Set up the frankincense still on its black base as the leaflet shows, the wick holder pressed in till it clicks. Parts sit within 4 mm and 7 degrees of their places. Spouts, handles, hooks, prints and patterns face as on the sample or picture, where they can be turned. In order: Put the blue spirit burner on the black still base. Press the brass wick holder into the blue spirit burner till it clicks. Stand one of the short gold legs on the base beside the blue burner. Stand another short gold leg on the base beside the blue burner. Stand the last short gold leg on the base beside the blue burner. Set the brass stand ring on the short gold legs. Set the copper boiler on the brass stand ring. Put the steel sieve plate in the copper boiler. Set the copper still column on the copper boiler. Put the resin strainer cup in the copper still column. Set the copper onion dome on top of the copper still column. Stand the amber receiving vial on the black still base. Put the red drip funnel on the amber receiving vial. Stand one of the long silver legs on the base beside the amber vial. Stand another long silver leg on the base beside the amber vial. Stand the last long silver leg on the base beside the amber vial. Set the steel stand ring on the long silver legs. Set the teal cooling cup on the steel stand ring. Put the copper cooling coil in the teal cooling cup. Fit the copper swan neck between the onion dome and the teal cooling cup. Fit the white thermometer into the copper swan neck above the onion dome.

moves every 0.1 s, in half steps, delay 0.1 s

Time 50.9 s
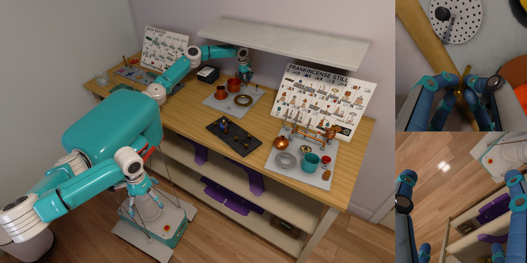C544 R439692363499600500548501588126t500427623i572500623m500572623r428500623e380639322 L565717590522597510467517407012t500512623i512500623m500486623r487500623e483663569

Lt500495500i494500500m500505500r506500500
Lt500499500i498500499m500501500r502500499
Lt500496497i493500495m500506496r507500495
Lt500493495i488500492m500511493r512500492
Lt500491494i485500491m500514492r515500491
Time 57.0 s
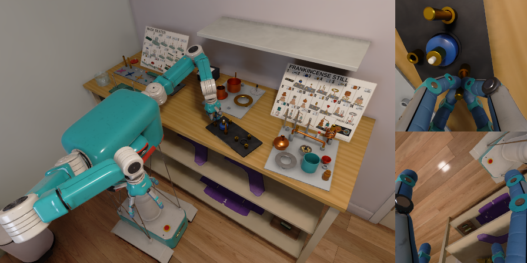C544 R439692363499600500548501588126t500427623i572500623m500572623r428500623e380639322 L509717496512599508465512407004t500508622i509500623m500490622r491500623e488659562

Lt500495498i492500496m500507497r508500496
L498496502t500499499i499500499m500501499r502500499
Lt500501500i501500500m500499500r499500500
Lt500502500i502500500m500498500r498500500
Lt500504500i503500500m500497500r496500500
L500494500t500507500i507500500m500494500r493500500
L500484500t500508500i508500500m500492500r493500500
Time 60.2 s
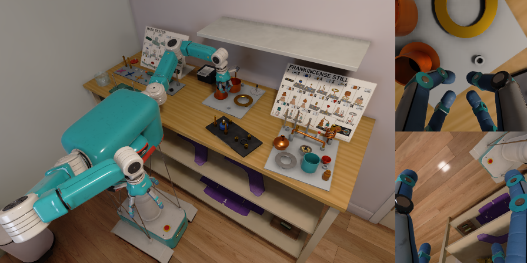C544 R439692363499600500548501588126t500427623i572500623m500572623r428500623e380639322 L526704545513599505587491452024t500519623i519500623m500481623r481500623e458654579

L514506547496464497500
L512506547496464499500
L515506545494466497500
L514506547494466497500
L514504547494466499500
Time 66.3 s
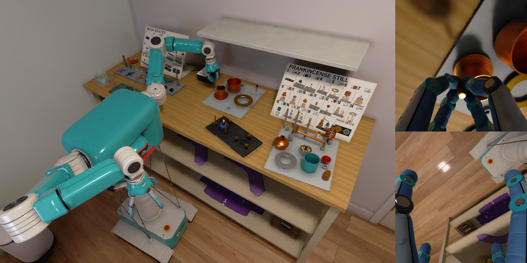C544 R439692363499600500548501588126t500427623i572500623m500572623r428500623e380639322 L510707573512599501575490566004t500509623i509500623m500492623r492500623e433649581

L487486407498512502500e512498500
L499488398500512502500
L511492396500512502500
L517496395500512502500
L525498397498514502500
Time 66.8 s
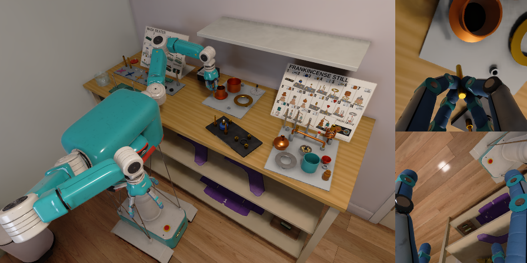C544 R439692363499600500548501588126t500427623i572500623m500572623r428500623e380639322 L510704546511599500582491557004t500509623i509500623m500492623r492500623e439648581

L531500398498514502500
L535504400500512502500
L539506401500512500500
L544508404498512500500
L545510410498512500500
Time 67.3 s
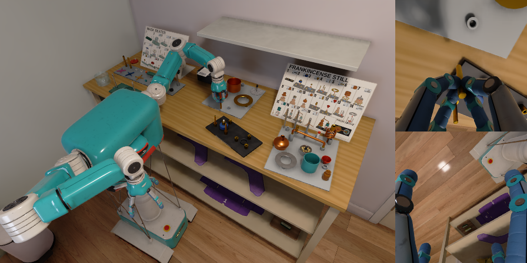C544 R439692363499600500548501588126t500427623i572500623m500572623r428500623e380639322 L519706518510600498588492546004t500509623i509500623m500492623r492500623e465653576

L543512424500510500500
L537510439500506500500
L525508460
L514504476
L506500489
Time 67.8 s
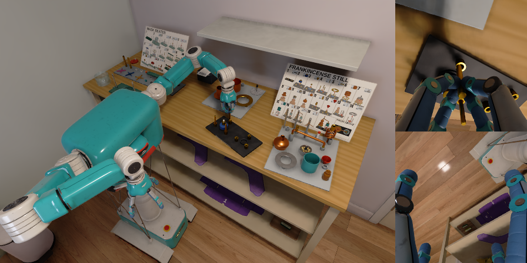C544 R439692363499600500548501588126t500427623i572500623m500572623r428500623e380639322 L529709501509600497591493541004t500509623i509500623m500492623r492500623e487661564

hold
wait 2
Li486501492m501514492r513501493
L498498502i486501492m501514492r513501493
L500500502497500504500i486501492m501514492r513501493
L500504502497500506500i486501492m501514492r513501493e498494500
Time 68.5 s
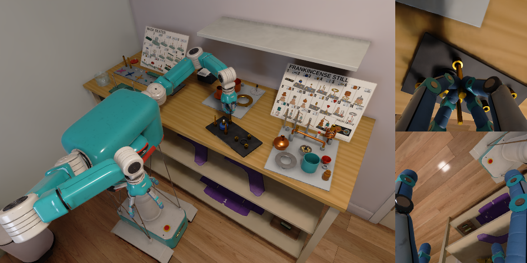C544 R439692363499600500548501588126t500427623i572500623m500572623r428500623e380639322 L530709500509600497591493541004t500509623i509500623m500492623r492500623e488662563

L500506502i486501492m501514492r513501492
L500506500i486501492m501514492r513501492
L498508502t500491496i486501492m502514492r513501493
L498508502i486501492m502514492r512501493
L498508500i486501492m502514492r512501493
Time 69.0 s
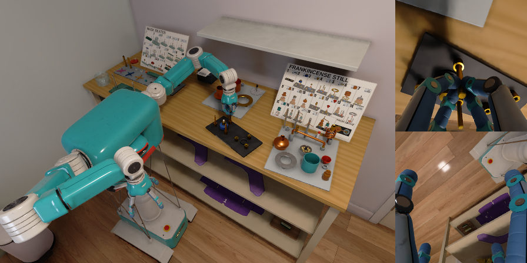C544 R439692363499600500548501588126t500427623i572500623m500572623r428500623e380639322 L530712500506600496591496541004t500509623i509500623m500492623r492500623e488662563

L498510500i486501492m502514492r513501493
L500510500i486501492m502514492r513501493
L500508502t500491495i486501492m502514492r513501493
L498508502i486501492m502514492r513501493
L498508500i486501492m502513492r513501493
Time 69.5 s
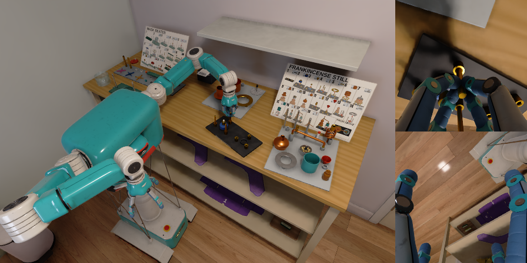C544 R439692363499600500548501588126t500427623i572500623m500572623r428500623e380639322 L530715500507600496591496541004t500509623i509500623m500492623r492500623e488662563

L498506500i486501492m502513492r513502493
Li486502492m502513492r513502492
L500498502i486501492m502514492r513502492
Li486502492m502514492r513502492
Li486502492m502513492r512502493
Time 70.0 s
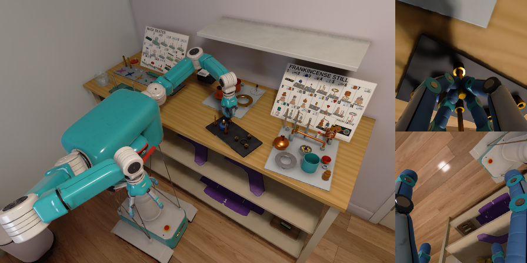C544 R439692363499600500548501588126t500427623i572500623m500572623r428500623e380639322 L530716500507600496591496541004t500509623i509500623m500492623r492500623e488663563

Li486502492m502513492r512502493
Li486502492m502513492r512502493
Li486502492m502513492r512502493
Lt500494496i490501494m501510495r509501495
L498496502t500498499i497500499m500503499r503500499
Lt500501500i501500500m500499500r499500500
Lt500502500i502500500m500498500r498500500
Lt500503500i503500500m500497500r497500500
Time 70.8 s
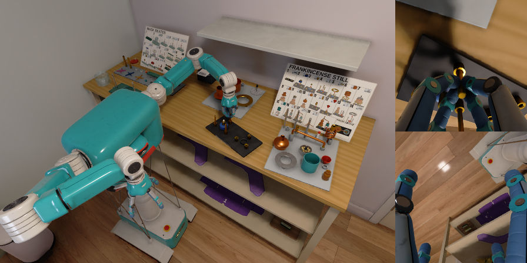C544 R439692363499600500548501588126t500427623i572500623m500572623r428500623e380639322 L530716500507600496591496541007t500511623i511500624m500490624r490500624e488663564

Lt500504500i504500500m500495500r495500500
L500494500t500512500i512500500m500487500r487500500
L498484500t500519500i520500500m500480500r480500500
L498470500t500521500i522500500m500478500r478500500
L501456504
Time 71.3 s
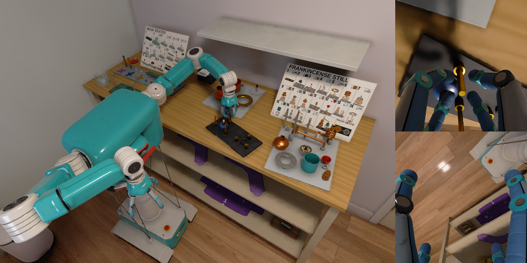C544 R439692363499600500548501588126t500427623i572500623m500572623r428500623e380639322 L530714500507600496591496541036t500525624i524500624m500476624r477500623e488662563

L506446515500500502500
L515448533502500502500
L524458553502500502500
L533478570502500502500r499500500
L537500581502500502500
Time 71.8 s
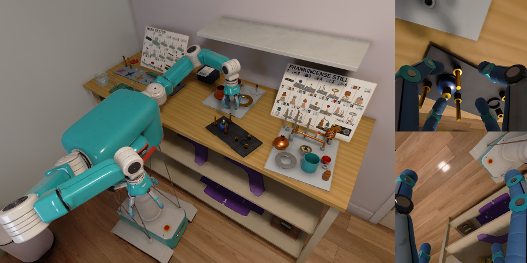C544 R439692363499600500548501588126t500427623i572500623m500572623r428500623e380639322 L534702509505600496591497541059t500536623i537500624m500464624r464500623e486660565

L538518586504500503500
L541530584504500503500
L539538582502500502500
L537542581502500502500
L538546577504500503500
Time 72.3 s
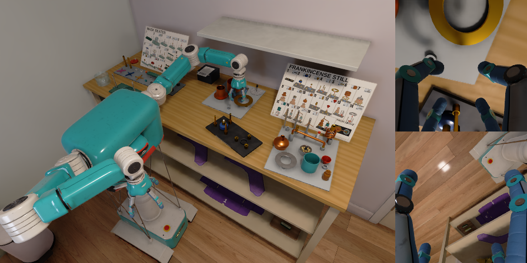C544 R439692363499600500548501588126t500427623i572500623m500572623r428500623e380639322 L545710532502600498591499541059t500536623i537500624m500464624r464500623e482660568

L537550571
L531548558502500500500
L525540547502500500500
L517528533
L509518520
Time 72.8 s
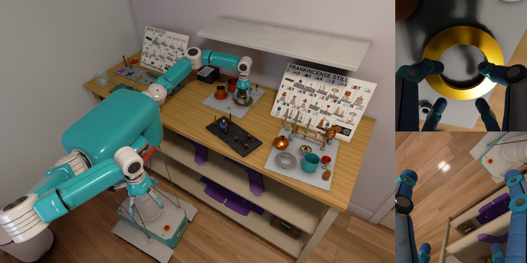C544 R439692363499600500548501588126t500427623i572500623m500572623r428500623e380639322 L553723548500600500591500541059t500536623i537500624m500464624r464500623e484664568

hold
L500500502
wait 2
Lt500504500i504500500m500496500r496500500
L498498500t500513500i513500500m500487500r487500500
L500500500t500521500i521500500m500479500r479500500
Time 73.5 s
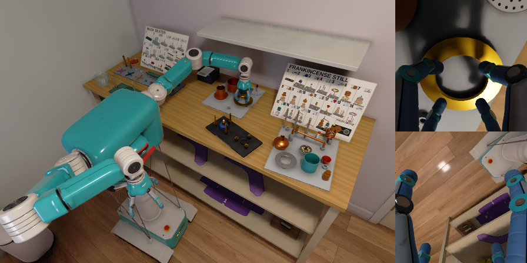C544 R439692363499600500548501588126t500427623i572500623m500572623r428500623e380639322 L554725550500600501591500541062t500538623i538500624m500462624r462500623e485665568

L500500500t500526500i526500500m500474500r474500500
L500500500t500525499i526500499m500473499r474500499
L498502500t500517499
L498508500m500490499r490500499
L500514500
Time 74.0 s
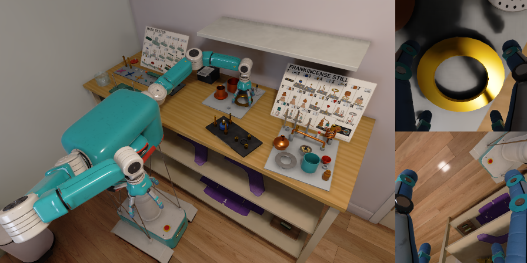C544 R439692363499600500548501588126t500427623i572500623m500572623r428500623e380639322 L554726550500600501591500541126t500571623i571500623m500428623r430500623e485666567

L500514500
L498510502
L498506502
hold
hold
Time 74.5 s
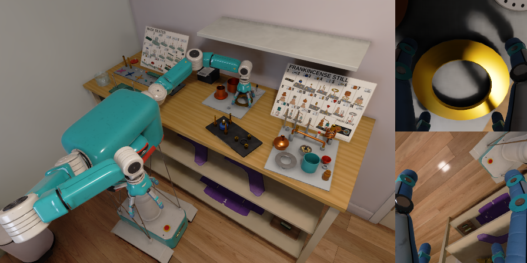C544 R439692363499600500548501588126t500427623i572500623m500572623r428500623e380639322 L554729550500600501591500541126t500573623i573500623m500427623r427500623e485667567

hold
Lt500491500i491500500m500509500r509500500
Lt500487500i487500500m500512500r512500500
Lt500488500i488500500r512500500
Lt500491500i489500500m500510499r511500500
Lt500498500i499500500m500501500r501500500
L498496500t500499502i491500502m500508502r509500502
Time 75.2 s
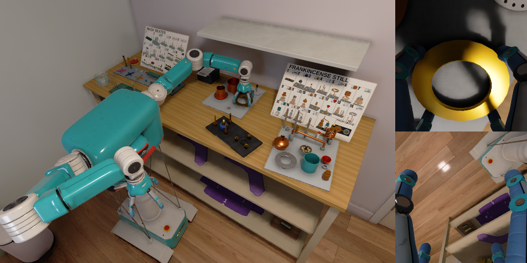C544 R439692363499600500548501588126t500427623i572500623m500572623r428500623e380639322 L555729550500600501591500541110t500561623i562500623m500438623r438500623e485667568

Lt500494502i482500502m500517502r517500502
Lt500489503i477500502m500522502r522500502
L500490500t500489502m500520502
L498478500i479500501
L495460493
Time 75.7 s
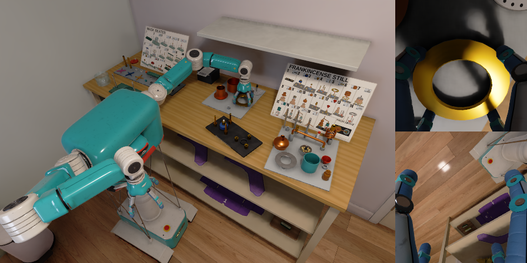C544 R439692363499600500548501588126t500427623i572500623m500572623r428500623e380639322 L555728550500600501591500541108t500561625i560500624m500440624r439500624e485666568

L487446480500502500500
L476440460m500519501
L466442439500504502500
L458450426500504502500
L455460419500504500500
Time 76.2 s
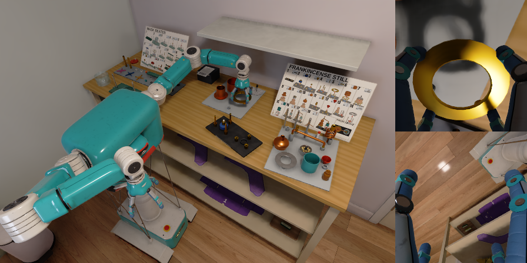C544 R439692363499600500548501588126t500427623i572500623m500572623r428500623e380639322 L549715539500600501592500539108t500561625i561500624m500440624r439500624e483663568

L453466415500504500500
L452472413500504500500e508488489
L450478413500504500500e513492486
L450482413
L447488414500504502500
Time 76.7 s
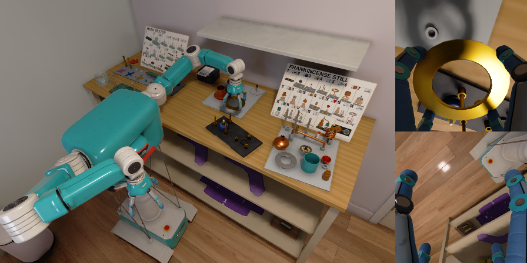C544 R439692363499600500548501588126t500427623i572500623m500572623r428500623e380639322 L536708515500600501593499536108t500561625i561500624m500440624r439500624e485660566

L445492418t500490501i479501501r521501501
L447498426498504500500i479501501r521501501
L455500440i479501501r521501501
L466500458i479502501r521502501
L476500472i479502501r521502501
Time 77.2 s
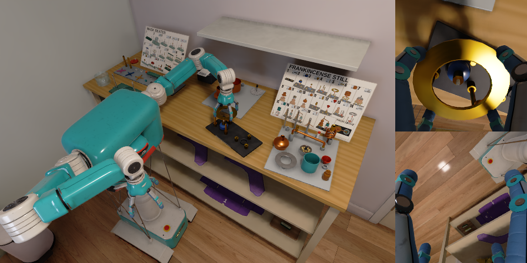C544 R439692363499600500548501588126t500427623i572500623m500572623r428500623e380639322 L523707495500600501594500533108t500561625i561500624m500440624r439500624e491662560

L486498486i479502501r521502501
L495496495i479502501r521502501
Li479502501r521502501
Li479502501r521502501
Li478502501r521502501
L498498502i478502501r521502501
L498502502500502500500i478502501r521502501
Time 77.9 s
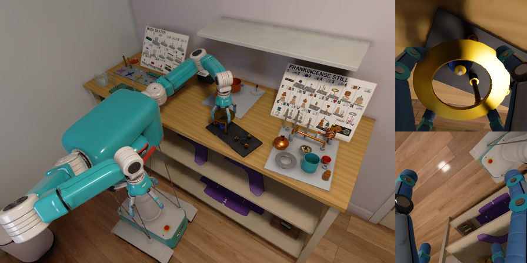C544 R439692363499600500548501588126t500427623i572500623m500572623r428500623e380639322 L521708492500600500594500533108t500561625i560500624m500440624r439500624e493662558

L498504502i478502501r521502501
L498506502i478503501r521503501
L498508502t500491501i478503501r521503501
L498508502i478503501r521503501
L498508502i478503501r521503501
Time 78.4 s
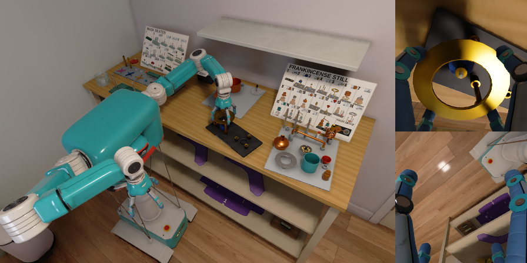C544 R439692363499600500548501588126t500427623i572500623m500572623r428500623e380639322 L521710492500600500595500532108t500561625i560500624m500440624r439500624e493663558

L498506500i478503501r521503501
L498502500500500498500i478503501r521503501
L498500500i478503501r521503501
L500496500i478503501r521503501
Li478503501r521503501
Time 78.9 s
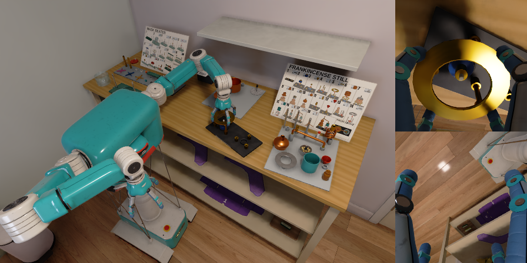C544 R439692363499600500548501588126t500427623i572500623m500572623r428500623e380639322 L520712492501600500595499532108t500561624i560500624m500440624r439500624e493663559

Li478504501r521504501
Li478504501r521504501
Li478504501r521504501
Li478504501r521504501
L498498502t500492501i482503501m500516501r518503501
Lt500497500i492501501m500507501r508501501
L498496502t500501500i501500500m500499500r499500500
Lt500502500i502500500m500498500r498500500
Lt500503500i503500500m500497500r497500500
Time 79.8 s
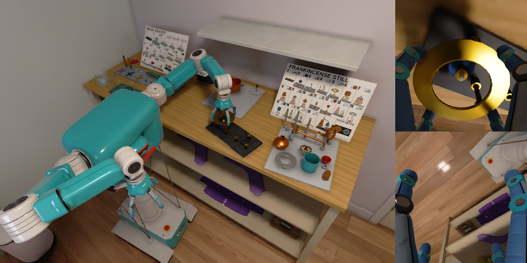C544 R439692363499600500548501588126t500427623i572500623m500572623r428500623e380639322 L520712492501600500595499532111t500563624i562500623m500438624r438500623e493663559

Lt500504500i504500500m500496500r496500500
L500496500t500508499i508500500m500492500r492500500
L500486500
L500474502i505500500
L503460517
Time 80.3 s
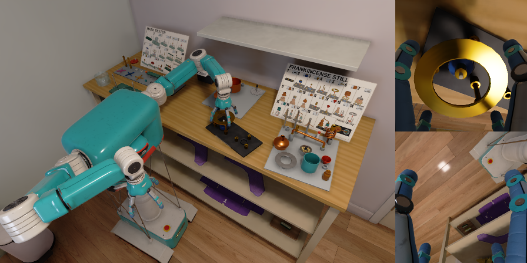C544 R439692363499600500548501588126t500427623i572500623m500572623r428500623e380639322 L521710492501600500595499532126t500571623i571500623m500430624r429500623e493663558

L509450534m500499500
L515454557
L520466576
L521484591
L522500597
